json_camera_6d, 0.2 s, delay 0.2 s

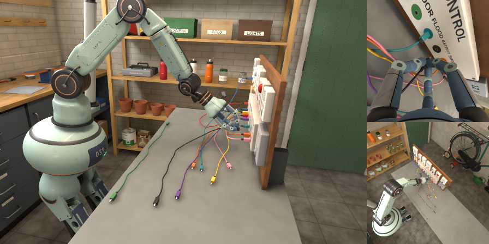R 212 16 1005, 74 67 6, 11 -4 -99, 5, tips 0 -12 145, 4 2 145, -12 8 146. Base. Camera 477, 3 -93 -36
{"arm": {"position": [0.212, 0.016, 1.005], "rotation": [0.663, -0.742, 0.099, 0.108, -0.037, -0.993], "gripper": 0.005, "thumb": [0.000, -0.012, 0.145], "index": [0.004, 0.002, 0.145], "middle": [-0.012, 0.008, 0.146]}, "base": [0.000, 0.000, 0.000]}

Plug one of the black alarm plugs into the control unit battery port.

{"arm": {"position": [0.234, 0.019, 1.001], "rotation": [0.640, -0.762, 0.096, 0.094, -0.046, -0.995], "gripper": 0.000, "thumb": [0.000, -0.006, 0.142], "index": [0.004, 0.001, 0.145], "middle": [-0.006, 0.000, 0.141]}, "base": [0.000, 0.000, 0.000]}
